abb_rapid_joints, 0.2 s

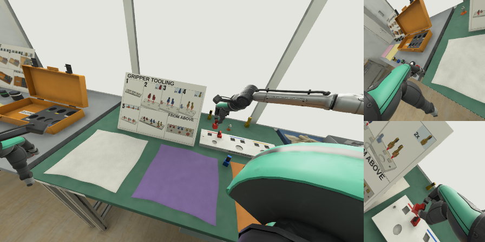R joints 57 119 -62 117 74 -43 48, 390 -555 926, 0 -1 -100, 86 -51 0, 3, tips 15 34 124, 16 59 126, 7 45 63, -10 43 56, -22 42 51. L joints 44 11 -22 107 9 -101 24, 568 119 914, 0 0 -100, -100 0 0, 96, tips 15 12 123, 21 -106 124, 4 -106 125, -13 -107 122, -28 -104 102. Torso joints 211. Base. Head -40 29. Camera 143 -59 1275, 58 -57 -58, -64 -76 11
T_ROB_R: MoveAbsJ [57.5,119.0,-62.5,117.3,74.0,-43.5,47.7], vmax, fine, tool0;
T_ROB_R: g_MoveTo 3.3;
T_ROB_R: Set_thumb [15.3,33.7,124.0];
T_ROB_R: Set_index [15.6,59.0,125.6];
T_ROB_R: Set_middle [6.8,44.8,63.0];
T_ROB_R: Set_ring [-10.0,43.2,56.2];
T_ROB_R: Set_little [-21.8,41.8,50.7];
T_ROB_L: MoveAbsJ [43.7,10.8,-21.9,107.4,9.0,-100.7,24.4], vmax, fine, tool0;
T_ROB_L: g_MoveTo 96.0;
T_ROB_L: Set_thumb [15.1,12.0,123.1];
T_ROB_L: Set_index [21.1,-105.7,124.2];
T_ROB_L: Set_middle [4.0,-106.2,125.3];
T_ROB_L: Set_ring [-12.5,-106.9,121.5];
T_ROB_L: Set_little [-28.1,-104.4,102.2];
Set_torso [210.7];
Set_base [0.0,0.0,0.0];
Set_head [-40.2,28.5];

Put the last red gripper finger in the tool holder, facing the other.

T_ROB_R: MoveAbsJ [56.6,117.9,-60.8,119.9,67.5,-49.5,61.1], vmax, fine, tool0;
T_ROB_R: g_MoveTo 0.0;
T_ROB_R: Set_thumb [17.1,50.8,118.1];
T_ROB_R: Set_index [18.2,42.0,119.4];
T_ROB_R: Set_middle [6.8,44.9,63.0];
T_ROB_R: Set_ring [-10.1,43.5,56.2];
T_ROB_R: Set_little [-21.3,41.4,50.9];
Set_base [0.0,-0.1,0.0];
